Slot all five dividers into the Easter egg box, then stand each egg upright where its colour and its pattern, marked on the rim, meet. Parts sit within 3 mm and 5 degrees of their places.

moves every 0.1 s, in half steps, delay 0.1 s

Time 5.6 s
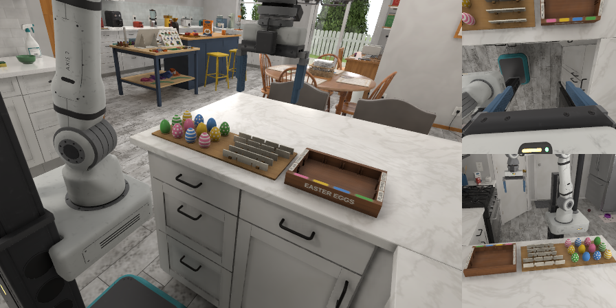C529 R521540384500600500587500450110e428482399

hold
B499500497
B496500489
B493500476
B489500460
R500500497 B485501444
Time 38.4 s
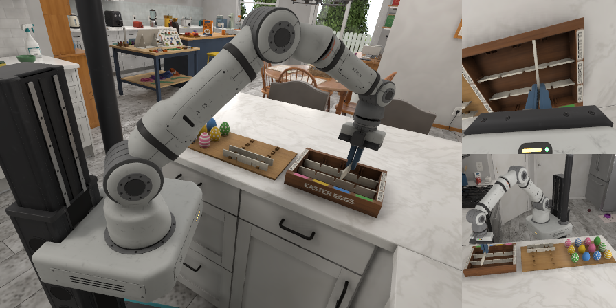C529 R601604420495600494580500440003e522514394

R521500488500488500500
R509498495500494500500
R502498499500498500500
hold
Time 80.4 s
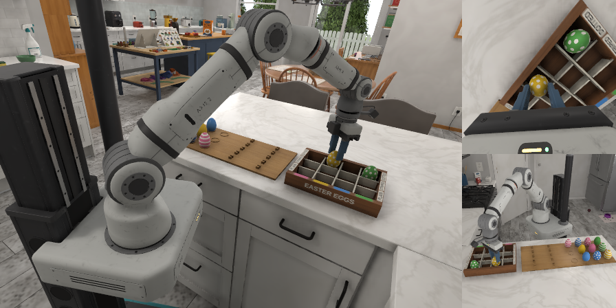C529 R594607442500600500521500402036e518514403

R500512500
R500506500500498500514
hold
R500502500
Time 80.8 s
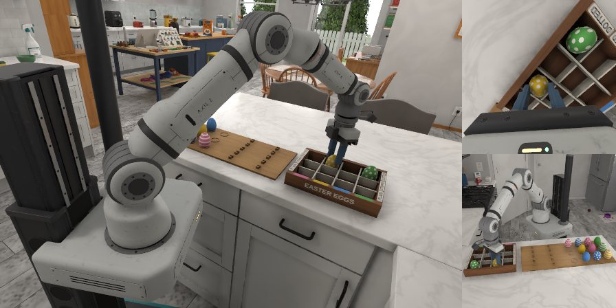C529 R594609443500600500522500403045e518514403

hold
hold
hold
R500480500
R496460501
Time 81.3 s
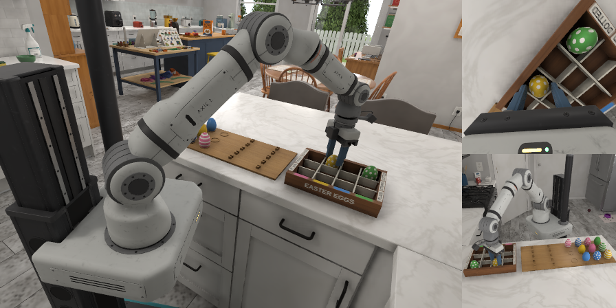C529 R594609443500600500522500403050e518514403

R481454505
R458464512
R430478519
R408490527
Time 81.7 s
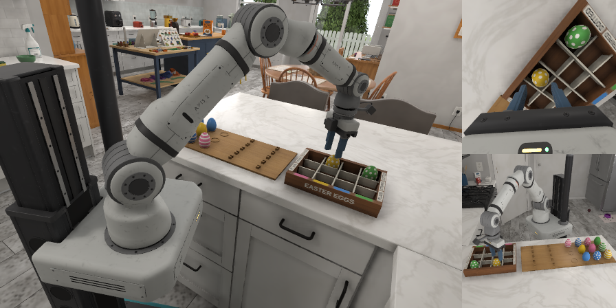C529 R589601444500600500522500402050e511507402

R395496530
R392498533
R392498530
R391500531
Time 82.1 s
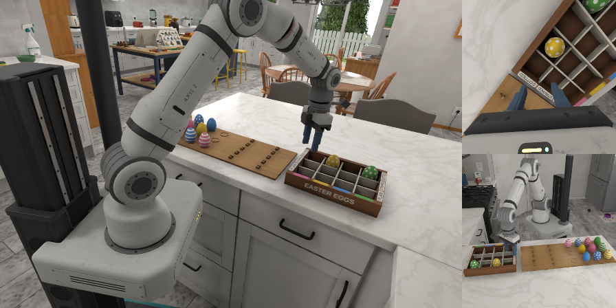C529 R565601451500600500522500402050e498499402

R391500531
R392500533
R393498531
R393498531
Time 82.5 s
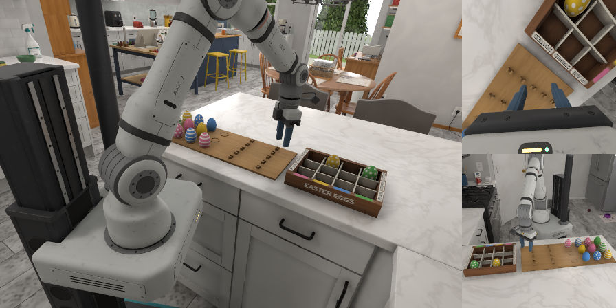C529 R546601457500600500522500402050e486493402

R392498530
R391500531
R392500533
R393498531
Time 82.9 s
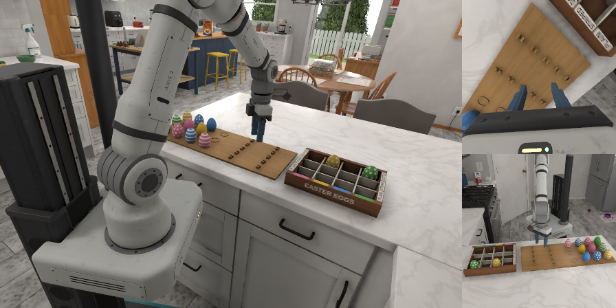C529 R523600463500600500522500402050e475489401

R393498531
R393498531
R393500531
R398500530
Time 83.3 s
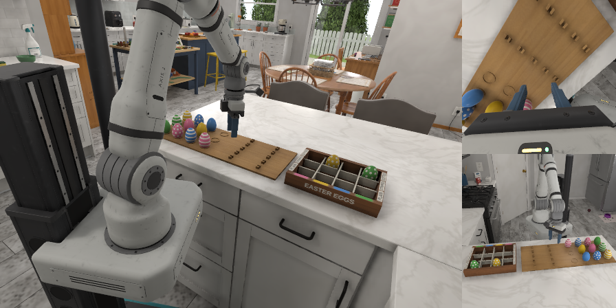C529 R501600469500600500522500402050e467487401

R411500527
R427500522
R450500515
R468498508
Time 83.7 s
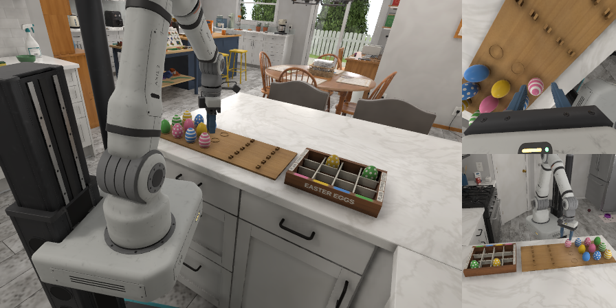C529 R484600474500600500522500402050e462487402

R485498504
hold
hold
hold
hold
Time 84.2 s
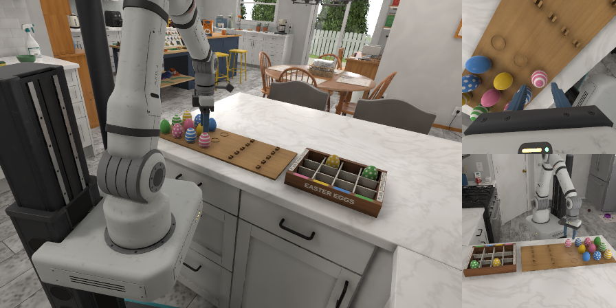C529 R481600475500600500522500402050e461487402

R500516500
R502530499
R502540499
R501536502502502499500
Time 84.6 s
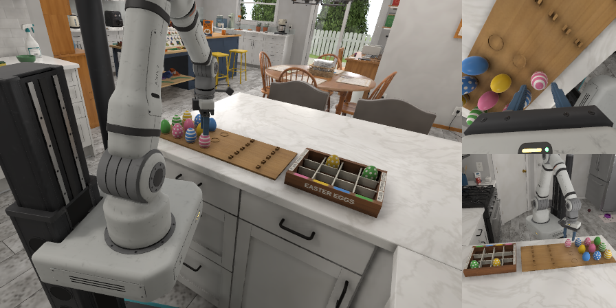C529 R481606475500600500522500402050e462488405

R500528500
R500518500
hold
hold
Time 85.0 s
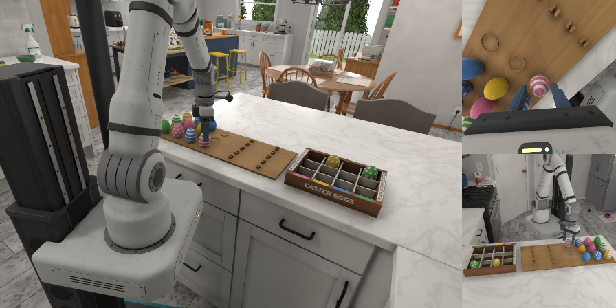C529 R481609475500600500521500402050e462489407

R500500500500500500484
hold
R500500500
hold
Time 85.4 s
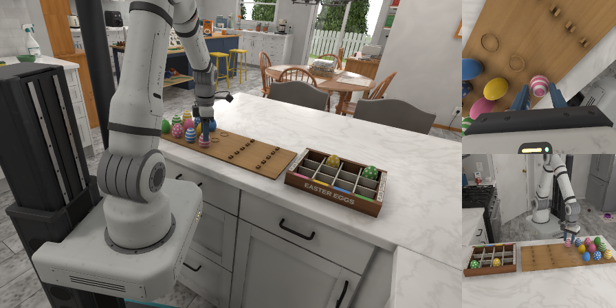C529 R481609475500600500521500402036e463489407

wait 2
R500482500500500500497
R503464497
R525454490
R550456479
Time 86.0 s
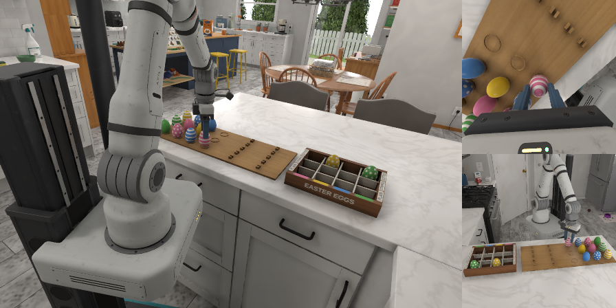C529 R482605475500600501521500402036e462488404

R578470469
R596484459
R605492457
R608494457
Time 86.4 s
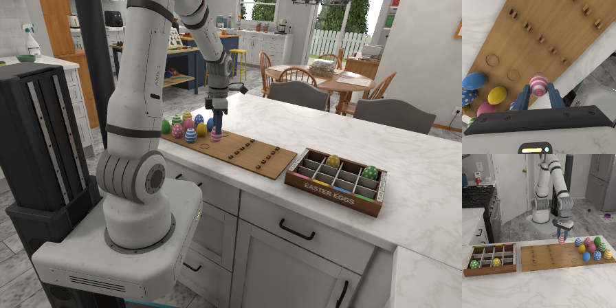C529 R499600468500600501521501402036e467487399

R606496456
R608496457
R608496457
R608496457
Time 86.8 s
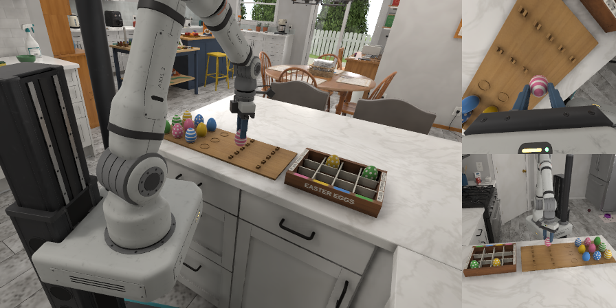C529 R520598460500600501521501402036e475488397

R606496456
R609496456
R609498456
R608500457
